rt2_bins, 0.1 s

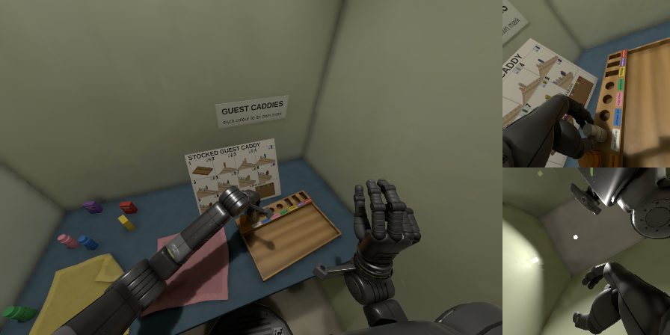R 242 -263 442, 83 -10 55, -52 23 82, 50, tips 15 14 124, 24 79 125, 6 80 125, -10 40 66, -22 39 59. L 452 -77 89, 1 0 -100, -85 53 -1, 16, tips 15 -30 124, 24 -61 125, 6 -60 125, -10 -43 56, -22 -42 51. Base. Head -9 43. Camera 72 -14 689, 73 -11 -68, -15 -99 0

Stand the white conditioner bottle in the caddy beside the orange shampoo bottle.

0 128 128 128 128 128 128 122 128 128 128 128 128 128 128 128 128 128 128 128 128 128 128 128 128 126 128 128 128 252 128 128 128 128 128 128 128 128 128 128 128 128 128 128 128 128 128 128 128 128
